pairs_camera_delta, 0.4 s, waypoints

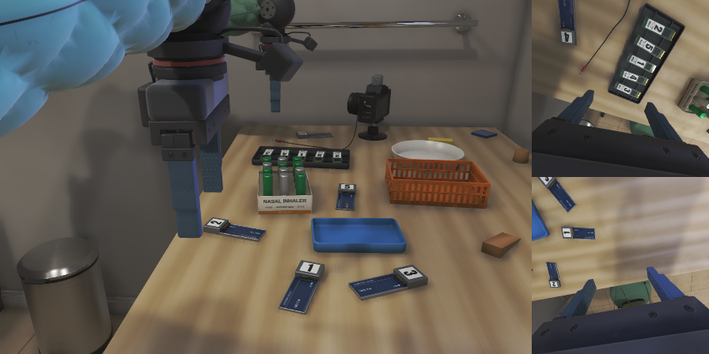R -62 22 432, 3 93 37, -9 37 -93, 90. L 22 -179 1056, 0 93 37, 1 37 -93, 90. Base. Camera 359, -2 -93 -37

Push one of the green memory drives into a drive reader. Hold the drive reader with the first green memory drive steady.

R: position x=+34 y=-14 z=+36 rotation rx=-1.2 ry=+29.6 rz=+6.4 grip=-37 | L: position x=+25 y=+1 z=-3 rotation rx=-2.5 ry=-27.8 rz=-2.4 grip=-58
